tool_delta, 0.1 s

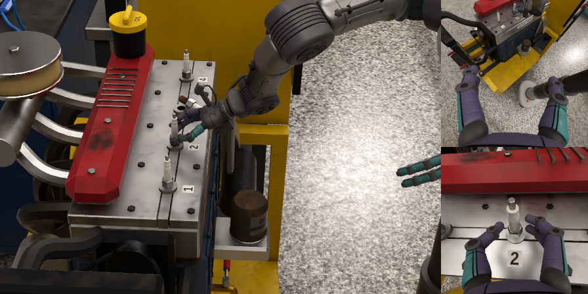R -72 757 1097, -87 49 -2, -4 -2 100, 26, tips 0 -19 96, 8 18 97, -8 19 96. L 270 536 720, -49 65 58, 75 -1 66, 83, tips 0 50 96, 8 -49 97, -8 -49 97. Camera 789, 1 58 81, 100 -1 0

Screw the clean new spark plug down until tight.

R499500501500481500500t500500500i500500499m500499500 L500500500
